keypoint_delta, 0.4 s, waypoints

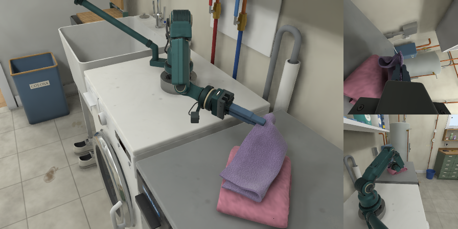R 230 458 597, 81 12 -58, -10 -94 -33, 5. Camera 595, 0 59 81, 100 0 0

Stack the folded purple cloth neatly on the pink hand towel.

R490491490507492509507501511
